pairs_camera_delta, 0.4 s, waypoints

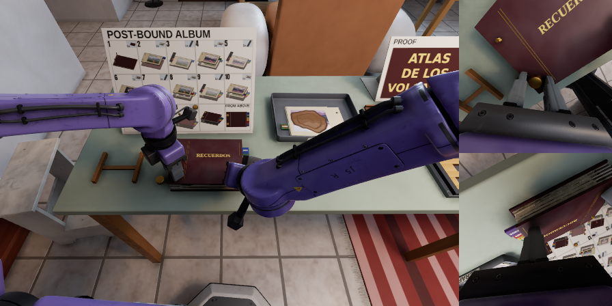R 17 49 565, -22 -3 97, -95 -23 -23, 0. L -144 43 572, 0 60 80, 66 60 -45, 33. Base. Head 4 53. Camera 545, 0 -60 -80

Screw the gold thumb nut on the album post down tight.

R: position x=+0 y=+2 z=+3 rotation rx=-0.3 ry=+0.1 rz=-0.1 grip=+1 | L: position x=+0 y=-1 z=+1 rotation rx=+0.0 ry=-13.6 rz=-18.3 | head pan=+0.0 tilt=-0.1
